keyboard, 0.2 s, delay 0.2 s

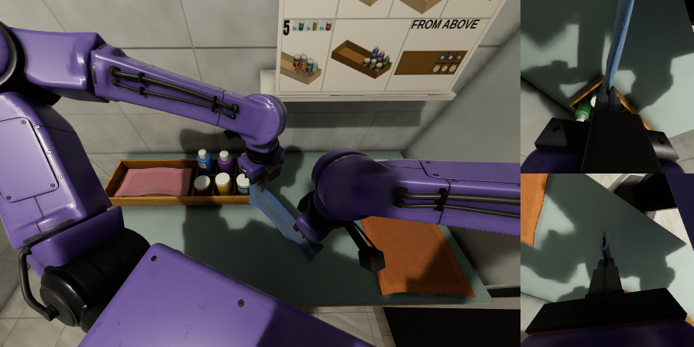R 111 403 126, 0 100 0, -77 0 -64, 4. L 3 403 257, 0 100 0, -77 0 -64, 4. Base. Head 22 54. Camera 1390, 0 81 59, 100 0 0

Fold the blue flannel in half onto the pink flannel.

R> x2 L> x1 B 0 0 7.2
